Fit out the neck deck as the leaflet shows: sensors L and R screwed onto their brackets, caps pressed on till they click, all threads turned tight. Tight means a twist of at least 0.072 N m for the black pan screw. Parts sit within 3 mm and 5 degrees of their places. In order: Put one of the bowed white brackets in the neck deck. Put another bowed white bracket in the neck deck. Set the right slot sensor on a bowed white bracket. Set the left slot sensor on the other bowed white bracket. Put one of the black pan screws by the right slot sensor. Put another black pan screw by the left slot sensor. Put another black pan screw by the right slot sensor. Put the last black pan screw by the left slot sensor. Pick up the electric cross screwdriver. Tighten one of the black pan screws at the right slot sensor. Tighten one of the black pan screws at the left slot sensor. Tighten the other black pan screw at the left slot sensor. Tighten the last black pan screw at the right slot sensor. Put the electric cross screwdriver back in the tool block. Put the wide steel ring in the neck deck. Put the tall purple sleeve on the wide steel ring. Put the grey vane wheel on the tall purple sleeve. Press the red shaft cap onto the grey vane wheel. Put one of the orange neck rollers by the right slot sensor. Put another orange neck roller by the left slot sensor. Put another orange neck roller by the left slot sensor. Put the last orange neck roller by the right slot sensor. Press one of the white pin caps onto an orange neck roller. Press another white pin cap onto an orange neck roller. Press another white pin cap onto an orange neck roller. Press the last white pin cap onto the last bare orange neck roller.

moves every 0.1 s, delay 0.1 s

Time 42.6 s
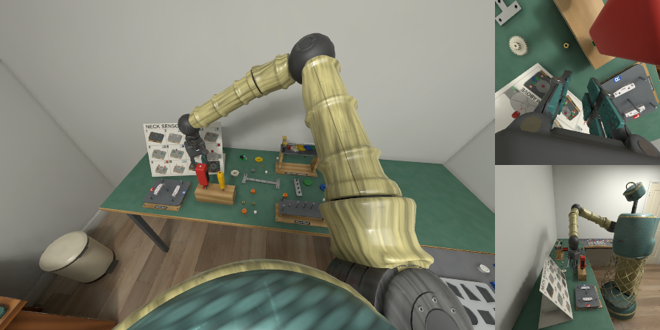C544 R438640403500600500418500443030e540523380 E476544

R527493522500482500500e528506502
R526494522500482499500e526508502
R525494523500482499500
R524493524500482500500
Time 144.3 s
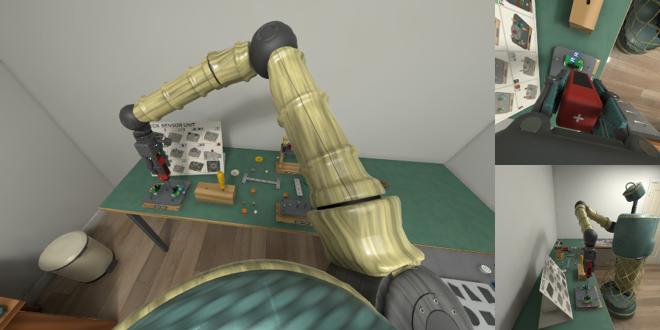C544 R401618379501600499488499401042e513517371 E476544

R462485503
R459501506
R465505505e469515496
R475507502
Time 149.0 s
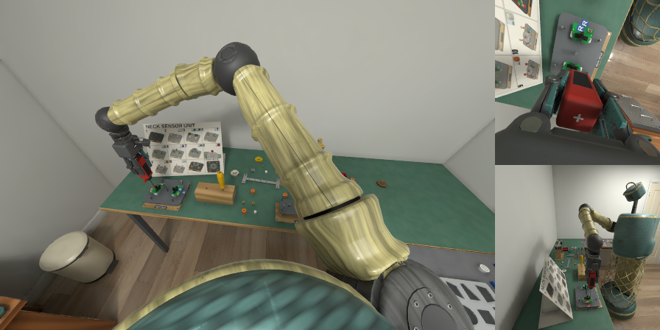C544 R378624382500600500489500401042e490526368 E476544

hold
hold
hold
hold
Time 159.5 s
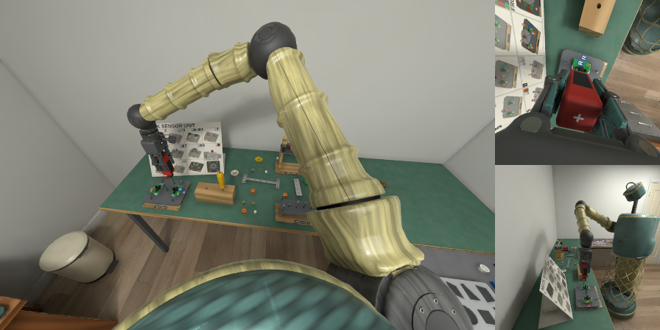C544 R403624386500600501488501401042e512518373 E476544

hold
hold
hold
hold
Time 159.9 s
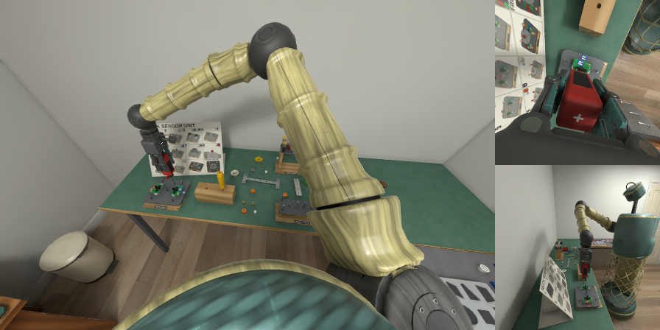C544 R403624387500600500488500401042e512518373 E476544

hold
hold
R501508499
R501509499
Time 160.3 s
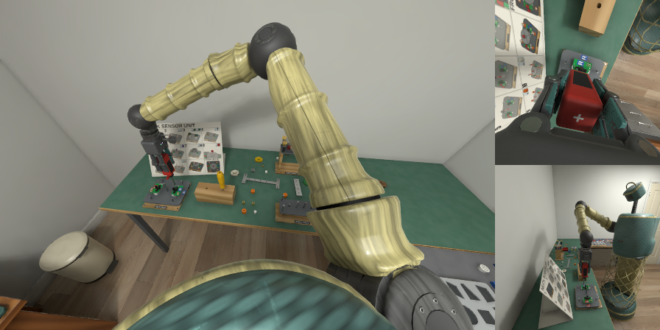C544 R403624386500600500488500401042e512518373 E476544

hold
hold
hold
hold
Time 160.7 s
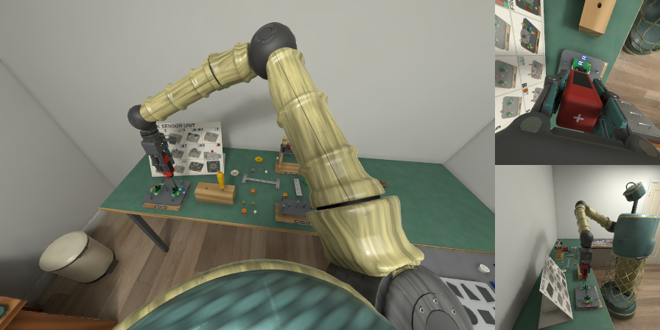C544 R403625386500600501488501401042e512518373 E476544

R501508500
hold
R501509500
hold
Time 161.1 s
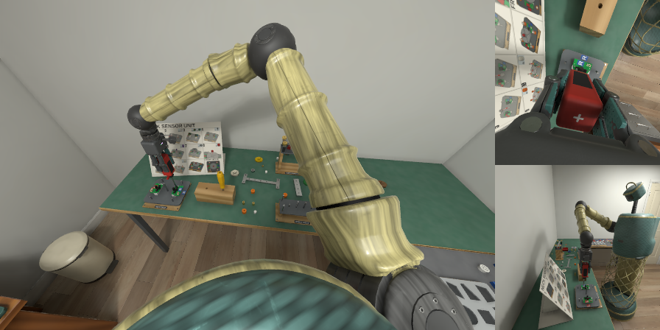C544 R403625386500600501490501401042e512518373 E476544

hold
hold
hold
R501499500
R501488500
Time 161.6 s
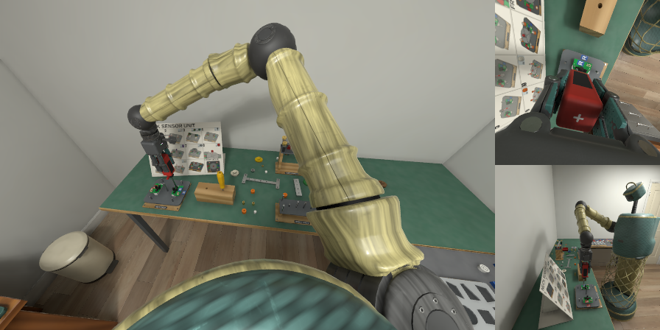C544 R403625386500600501489501401042e512518373 E476544

R504470499e510488497
R510452498499502499500e518480495
R525448494
R537469492
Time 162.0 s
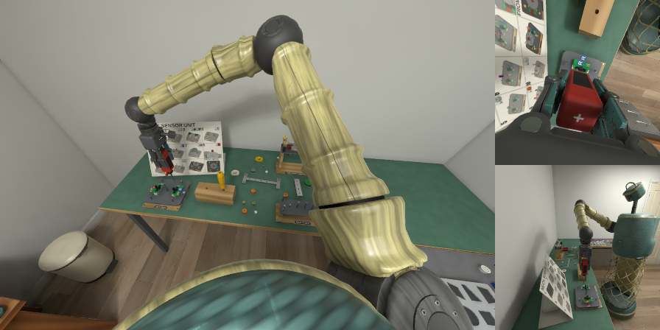C544 R405615386501600500488500401042e516513371 E476544

R545483494499500500500
R548488494e548487498
R548489491e547490498
R545490491e544491496
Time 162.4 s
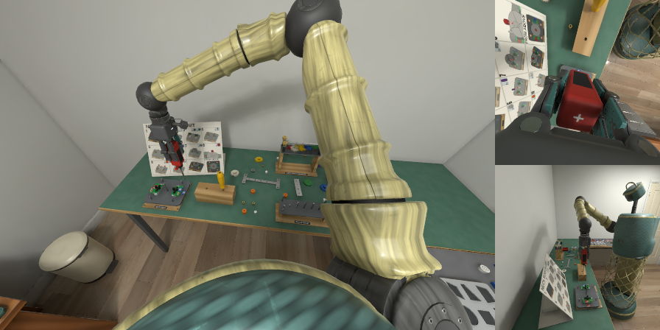C544 R423605383500600499487499401042e534504369 E476544

R538494493e537493496
R532500495500501499500e530497497
R525508496
R518515496
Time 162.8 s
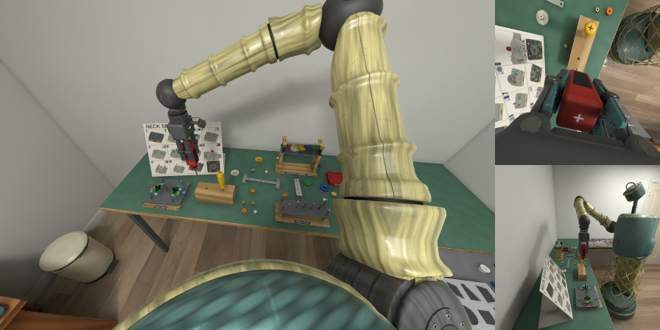C544 R440603381500600500487500401042e551501368 E476544

R510519498
R504520499
R501514499
R500508499
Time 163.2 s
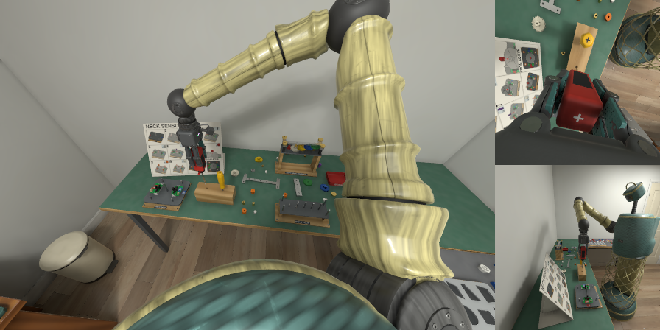C544 R445611380501600499486499401042e553503369 E476544

R500503499
R500502499
hold
hold
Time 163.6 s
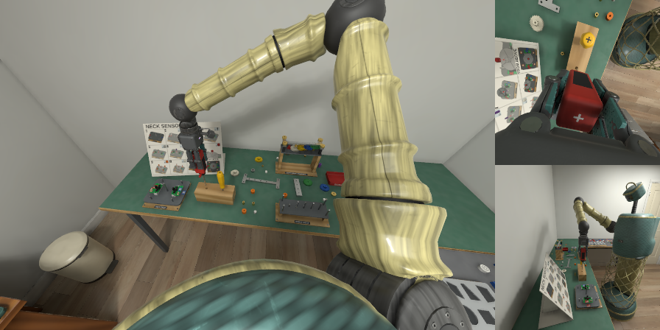C544 R445613380501600500486500401042e553504370 E476544

hold
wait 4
R500503500500499500500
R501507500500498501500e502507504
R501508500e502507504
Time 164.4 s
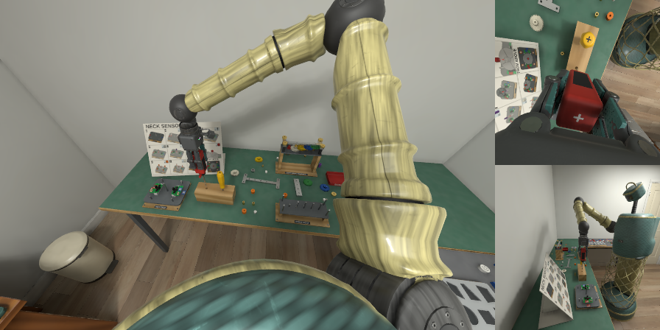C544 R445614380501600500487500401042e552504370 E476544

R500506500e500504503
R499505499e498502502
R499505499e498502501
R500508500e497504502
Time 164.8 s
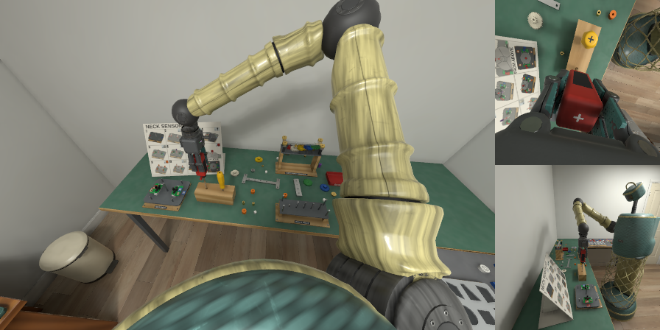C544 R445618380500600499488499401042e552507371 E476544

R500512500e497505503
R500517500e495507504
R500520499e494509505
R500521500e494509505
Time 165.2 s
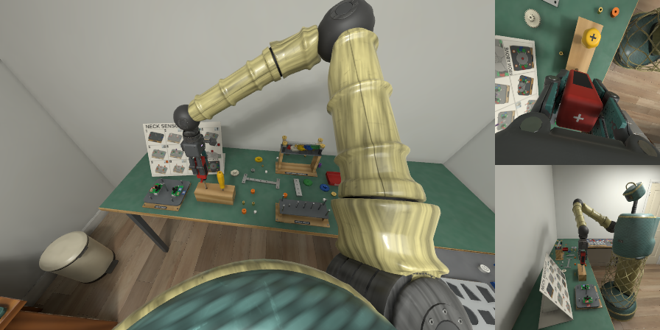C544 R445623380500600499488499401042e551509373 E476544

R500519500e494508505
R500515500e495507504
R500510500e496505503
R500505499
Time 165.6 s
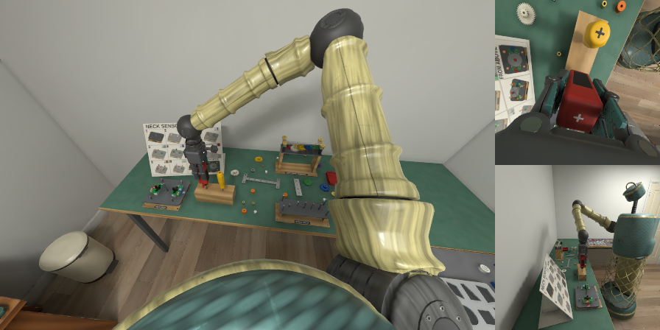C544 R445632380500600499488499401042e548512375 E476544

R500502499
hold
hold
R500501500500500500515
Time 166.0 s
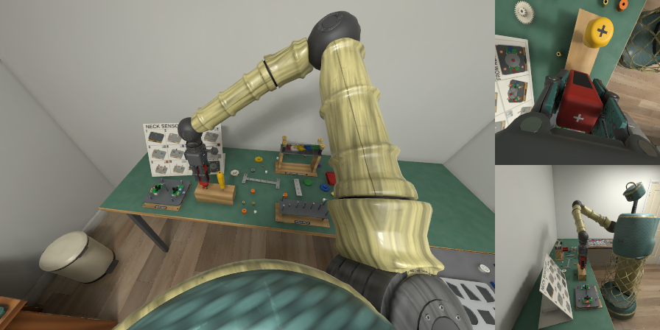C544 R445633380500600500488500401042e548513375 E476544

hold
hold
hold
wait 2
R500493500
